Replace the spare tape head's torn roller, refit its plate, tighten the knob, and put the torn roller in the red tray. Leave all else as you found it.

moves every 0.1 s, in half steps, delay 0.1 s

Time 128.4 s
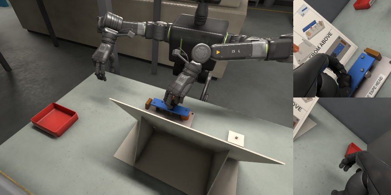C543 R457609405500600500456500410054t515512625i523581625m506581625r490540566l478539560e441586497 L531622373501600500580499560029t515475624i523431625m506431625r490459557l478458551e627561378

L502498501500586500500r500498499
L502498501499586502500t502472490i499515496e507546485
L502498501499586502500t502470490m500513496
L502498501500590500500t502469489i498516496m500514495
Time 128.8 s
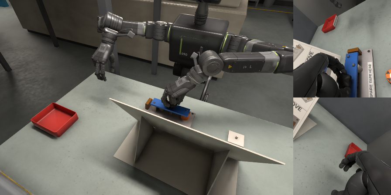C543 R457609405500600500456500410054t515512625i523581625m506581625r490540566l478539560e441585498 L531622372500600500600500496029t515475624i524431625m506431625r490457556l478458551e632574374

L501498503500598500500i498516495e450558482
L501500503500606500500
L501498503500614500500e409534494
L502498504500618500500i498515496m500513495
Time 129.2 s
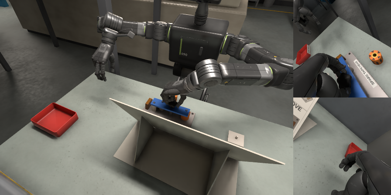C543 R457609405500600500456500410054t515512625i523581625m506581625r490540566l478539560e441585497 L530622372500600500579500438029t515475624i524431625m506432625r490457556l478458551e624582371

L502498504500620500500e375506513
L502498504500600500500t501482495i499509498m500507497
L502498504498556499500t500498500i500501500m500501500
L502498504499500497500t500501500i500499500m500499500
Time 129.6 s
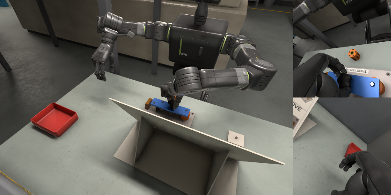C543 R457609405500600500456500410054t515512625i523581625m506581625r490540566l478539560e441585498 L530622372499600501517501401030t516476624i524431625m506432625r490457556l478458551e603585373

L503498502498440496500t499500500i500498500m500498500
L504500500498400499500t499500500i500497500m500497500e601494484
L507500500498384499500t501500499i500497500m500497500
L506498502500384500500t501506499i500494500m500494500r500501502l500501501e607472500
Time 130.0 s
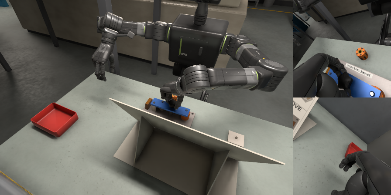C543 R457609405500600500456500410054t515512625i523581625m506581625r490540566l478539560e441585497 L530622373500600500558500418035t514479625i524428625m506429625r490457556l478458551e612585371

L503496502499388502500t500505500i500496500r500502506l501502505
L502496501499396502500t500503500r500501504l500501503e567438517
L502498501499404502500r500503504l501501505
L502498501499410502500r500502504l500501504e523420527
